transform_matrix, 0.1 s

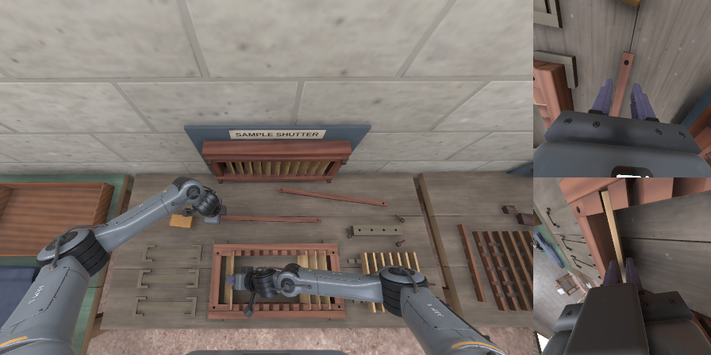R 153 130 42, 0 64 -76, 0 -76 -64, 16. L 393 196 57, 0 0 -100, 100 -1 0, 34. Base. Head 0 69. Camera 216 0 943, 36 0 -93, 0 -100 0
right matrix: 1.000 0.004 -0.004 0.153 0.006 -0.764 0.645 0.130 0.000 -0.645 -0.764 0.042; gripper: 0.016
left matrix: 0.011 1.000 0.000 0.393 1.000 -0.011 0.004 0.196 0.004 0.000 -1.000 0.057; gripper: 0.034
base: 0.000 0.000 0.000
head: -0.002 1.200

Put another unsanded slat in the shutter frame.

right matrix: 1.000 0.004 -0.004 0.153 0.006 -0.770 0.638 0.111 -0.001 -0.638 -0.770 0.057
